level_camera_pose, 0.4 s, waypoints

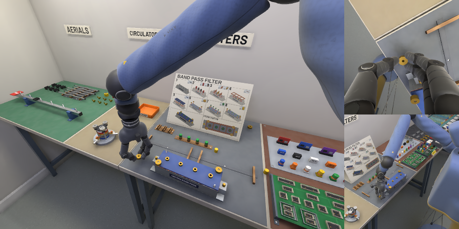R -152 527 447, 0 100 0, 80 0 60, 13, tips 0 -18 176, 15 17 177, -15 18 178. Camera 577, 0 57 82, 100 0 0
R462632362500600500580500560013t500500500i500500500m500500500

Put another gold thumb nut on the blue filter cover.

R475617362500600502557498582000t500512496i500491497m500490497
